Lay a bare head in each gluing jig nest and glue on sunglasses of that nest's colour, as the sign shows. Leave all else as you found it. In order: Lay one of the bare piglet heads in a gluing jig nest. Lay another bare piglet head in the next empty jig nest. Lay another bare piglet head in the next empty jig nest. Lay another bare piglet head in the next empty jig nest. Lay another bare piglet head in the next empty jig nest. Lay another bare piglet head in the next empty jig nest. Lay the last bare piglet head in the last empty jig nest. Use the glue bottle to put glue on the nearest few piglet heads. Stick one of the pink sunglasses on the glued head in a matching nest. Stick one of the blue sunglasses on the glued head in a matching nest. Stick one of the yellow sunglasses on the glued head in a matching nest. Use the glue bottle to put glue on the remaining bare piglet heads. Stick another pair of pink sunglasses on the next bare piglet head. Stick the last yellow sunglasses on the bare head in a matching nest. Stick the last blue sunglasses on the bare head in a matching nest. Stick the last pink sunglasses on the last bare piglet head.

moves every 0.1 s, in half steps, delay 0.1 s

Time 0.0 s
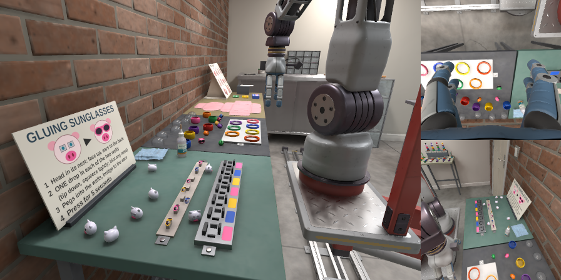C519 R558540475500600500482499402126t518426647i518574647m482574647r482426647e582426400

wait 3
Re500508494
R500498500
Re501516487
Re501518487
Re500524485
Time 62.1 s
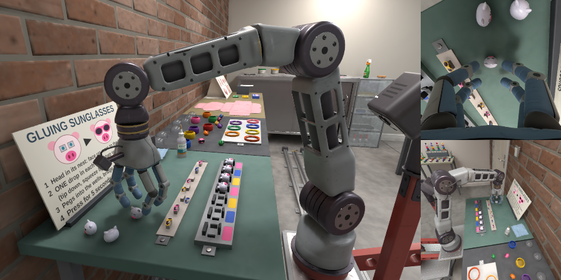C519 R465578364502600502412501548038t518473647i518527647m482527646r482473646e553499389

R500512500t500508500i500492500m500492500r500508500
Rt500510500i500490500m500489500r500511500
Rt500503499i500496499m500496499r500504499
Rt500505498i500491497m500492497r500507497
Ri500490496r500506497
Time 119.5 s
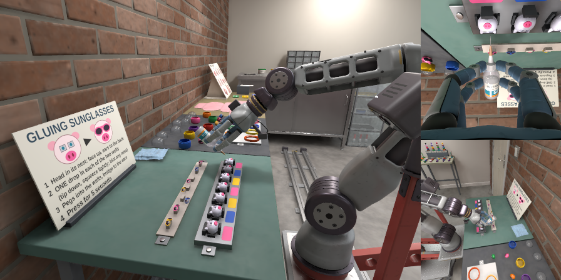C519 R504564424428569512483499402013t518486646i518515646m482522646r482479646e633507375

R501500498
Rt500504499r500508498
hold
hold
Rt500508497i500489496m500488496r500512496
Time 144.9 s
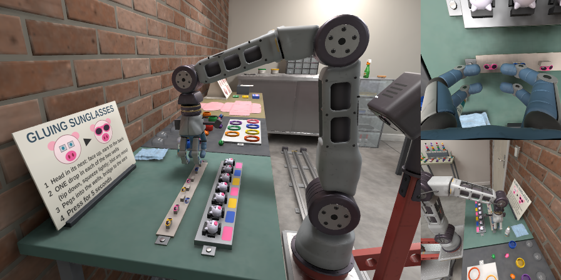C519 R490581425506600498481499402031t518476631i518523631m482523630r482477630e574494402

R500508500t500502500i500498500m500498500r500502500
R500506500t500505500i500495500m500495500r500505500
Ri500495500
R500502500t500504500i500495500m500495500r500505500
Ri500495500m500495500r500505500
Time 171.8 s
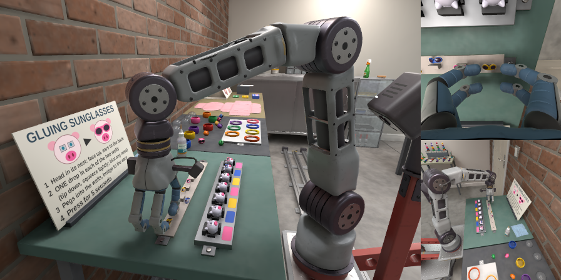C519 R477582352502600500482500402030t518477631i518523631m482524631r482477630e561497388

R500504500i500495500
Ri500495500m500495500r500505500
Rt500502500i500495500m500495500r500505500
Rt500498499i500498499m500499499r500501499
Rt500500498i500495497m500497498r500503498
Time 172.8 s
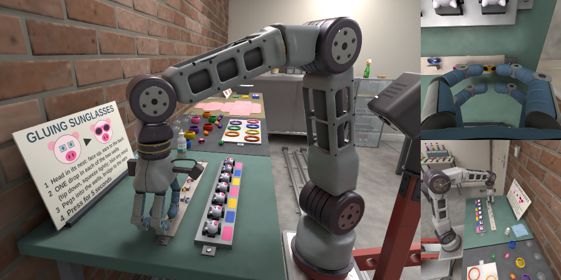C519 R477582352502600500482500402019t518481630i518516630m482513628r482487628e561497388

R540464557t500505498i500494498m500499500
R562470587501496503500r500501500
R575478609501498503500
R579484615503500503500
R581488616503502503500
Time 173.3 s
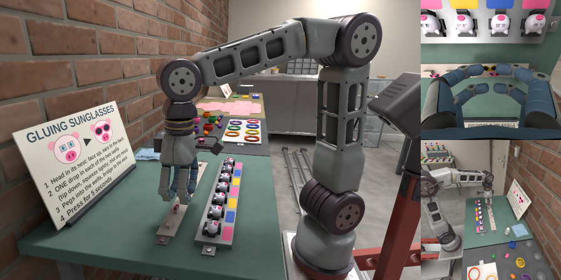C519 R488575369499600499484499401018t518482631i518516631m482511628r482489628e577494396

R581492616503504503500
R571500603502508501500
R553512579503508497500
R531516547
R513512520503502497500
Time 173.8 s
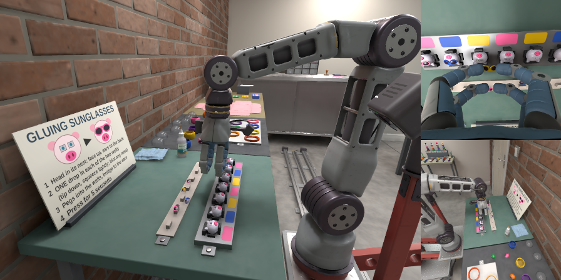C519 R505574395497600500480500402018t518482631i518516631m482511628r482489628e600494399

R502506505
R499504502
R500502500
hold
hold
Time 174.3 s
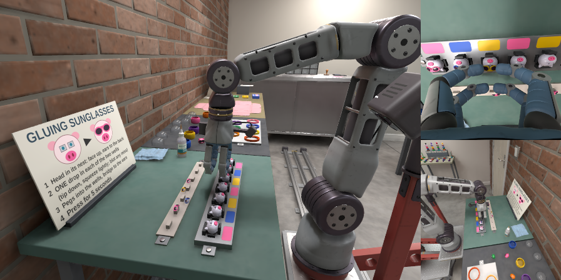C519 R507576398498600502479501402018t518482631i518516631m482511628r482489628e601494399

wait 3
R500504500500502500500
R500508500
R500508500500502500500
R500506500
hold
hold
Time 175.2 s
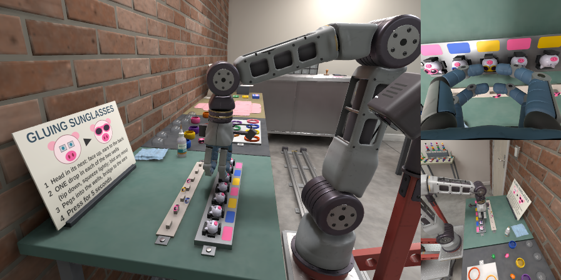C519 R507578398499600502478501402018t518482631i518516631m482511628r482489628e600494399

hold
hold
R500502500
R500504500
R500504500
R500504500
hold
hold
R500504500
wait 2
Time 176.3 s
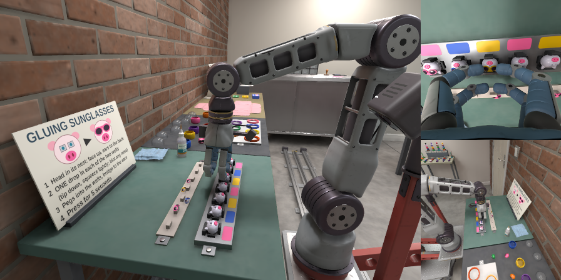C519 R507578398499600502478501402018t518482630i518516631m482511628r482489628e600494399

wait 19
Rt500504499i500493497
hold
hold
hold
hold
hold
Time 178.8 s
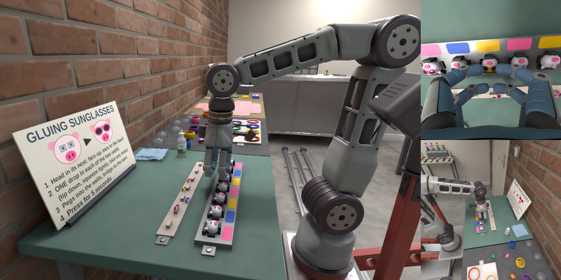C519 R507578398499600502478501402018t518482631i518516630m482511628r482489628e600494399

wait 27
Rt500502499i500497499
Rt500501500i500499500
R500502500t500499500i500501500m500501500r500499500
R500500500
Rt500498500i500502500m500502500r500498500
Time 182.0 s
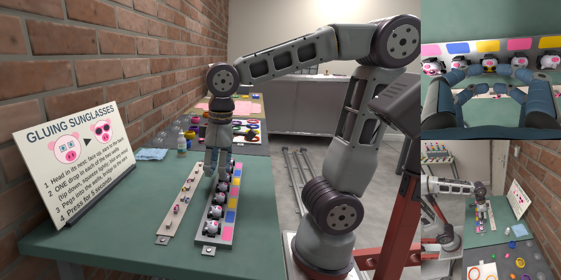C519 R507578398499600502478501402019t518482631i518516630m482511628r482489628e600494399

Rt500498500i500502500m500502500r500498500
Rt500496500i500505500m500508501r500492501
Rt500497500m500508502r500492502
Rt500499500m500507502r500493502
Rr500496501
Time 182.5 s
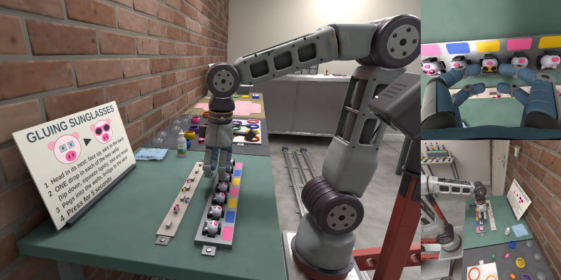C519 R507578398498600502478501402028t518477631i518521630m482519629r482481630e600494399

Rm500502501
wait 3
R500496500m500501500
R500490500
R500474500
R500460500
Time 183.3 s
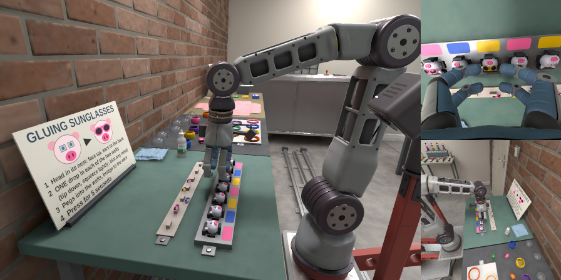C519 R507577398498600502478501402028t518478631i518522630m482522630r482478630e600494399

R502456501
R500462500
R500476500
hold
hold
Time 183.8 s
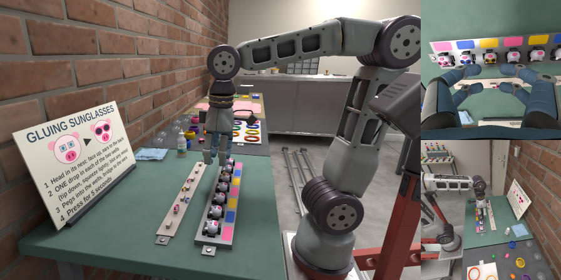C519 R507568398498600502478501402028t518478631i518522630m482522630r482478630e602495399

hold
Rt500498502i500502503m500502503r500498503
Rt500489510i500513511m500513511r500487511
Rt500470516i500532517m500531517r500468517
Rt500459514i500540514m500539514r500460514
Rt500466506i500535506m500534506r500465506
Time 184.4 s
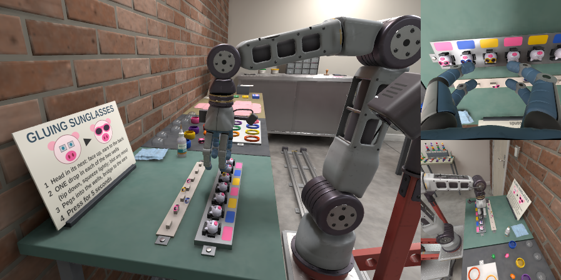C519 R507568398498600502478501402069t518458645i518543645m482543645r482457645e602495399

Rt500479500i500520500m500521500r500479500
Rt500489498i500512498m500512498r500488498
hold
hold
hold
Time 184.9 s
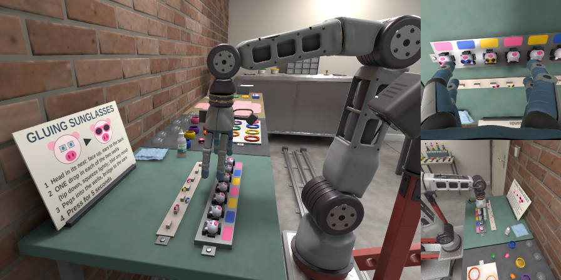C519 R507568398498600502478501402126t518427647i518573647m482573647r482427647e602495399

R499498502t500508500i500496500m500497500r500503500
R497496503504496501500t500511500i500493500m500493500r500507500
R491492507511486500500t500512500i500490500m500490500r500510500
R485490511518476498500t500509500i500490500m500490500r500510500
R477490519526466495500t500506500i500489500m500490500r500510500
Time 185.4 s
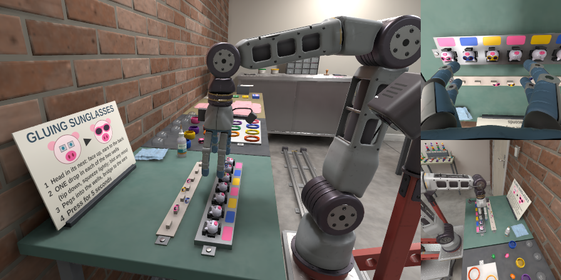C519 R506567399498600506484506401110t518439647i518565647m482565647r482435647e602495399

R473490524532458491500t500504500i500489500m500490500r500511500
R471492525536456486500t500504500i500489500m500489500r500510500
R471494525538456485500t500505500i500489500m500489500r500510500
R471496525539458483500t500506500i500489500m500489500r500510500
R472498528537458482500t500507500i500489500m500489500r500511500
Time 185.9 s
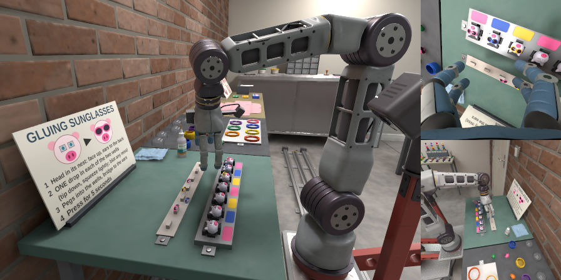C519 R499565406500594534521533408086t518447647i518548647m482549647r482450647e593494400

R474500528537460478500t500508500i500488500m500489500r500511500
R476500529537462476500t500508500i500495500m500495500r500510500
R474502528538464474500t500508500i500495500m500495500r500504500
R476504529538466474500t500508500m500496500r500504500
R475506531540468471500t500504500
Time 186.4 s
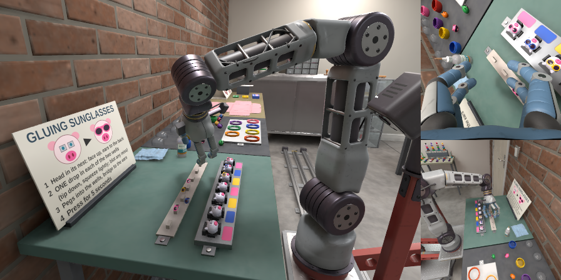C519 R492564414500578563557551436062t518459647i518537647m482538647r482463647e582494398

R477506532538470468500t500505500
R477504532538472468500t500503499i500494499m500494499r500506499
R478504534538472468500t500501500i500499500m500500499r500501500
R480508535538474463500t500501500m500501500
R479508537539476462500r500498500
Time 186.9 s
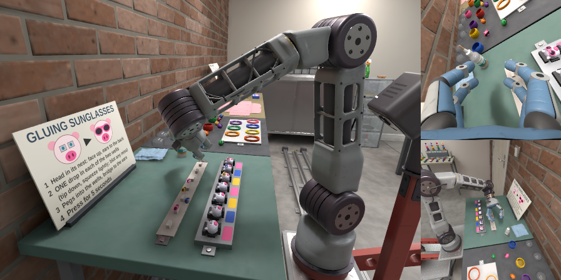C519 R486565423499552585584547472053t518464646i518533647m482533646r482467647e571495394

R479508537539478462500
R478506539539480462500i500501500
R478506539538482459500
R480508539536484458500
R484508535531486465500
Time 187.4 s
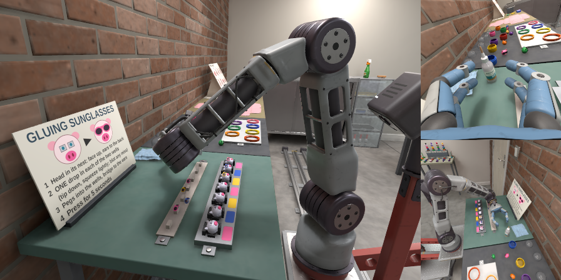C519 R481566433495522597598519500054t518465647i518535647m482535647r482465647e559497392

R487508527524490473500
R493506517514494482500
R497506507508498490500
hold
hold
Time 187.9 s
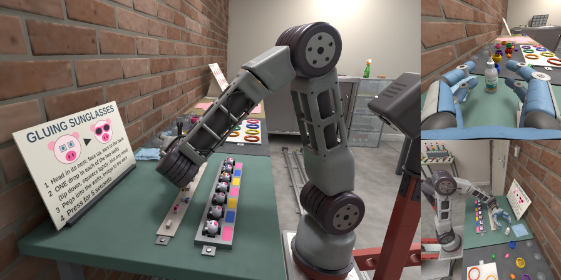C519 R478567438492508599600500508054t518465647i518535647m482535647r482465647e553499391

R500500500
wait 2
R499506514
R498510527t500502500i500498500m500498500r500502500
R498514538499498497500t500505500i500495500m500495500r500505500
R498514538t500505500i500495500m500495500
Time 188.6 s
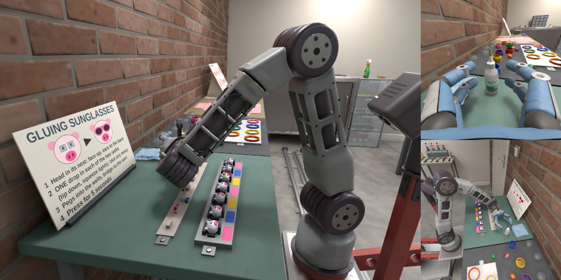C519 R478568441492508599600501508052t518466647i518534647m482534647r482466647e551499392

R499510530t500505500i500495500m500495500r500505500
R499506514t500505500i500495500m500494500r500505500
Rt500505500i500494500m500494500r500505500
Rt500505500i500494500m500494500r500505500
R500500500t500505500i500494500m500494500r500505500
